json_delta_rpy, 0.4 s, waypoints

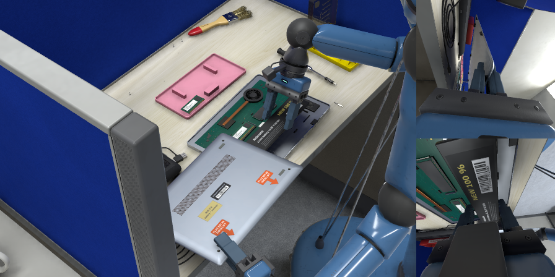R 291 -165 62, 26 34 -90, -80 60 0, 53. L 434 221 88, 61 -78 17, -9 14 99, 11. Base. Camera 406 1033 1229, 4 -70 -72, -100 0 -5

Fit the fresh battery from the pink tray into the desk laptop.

{"right": {"position": {"x": -1.3, "y": 1.3, "z": -18.6}, "rotation": {"roll": -0.1, "pitch": -0.1, "yaw": -0.2}, "grip": 0.43}, "left": {"position": {"x": 0.5, "y": -0.1, "z": 0.1}, "rotation": {"roll": -0.4, "pitch": 0.0, "yaw": 0.0}, "grip": 0.00}, "base": {"forward": 0.2, "left": 0.0, "turn_left": 0.0}}
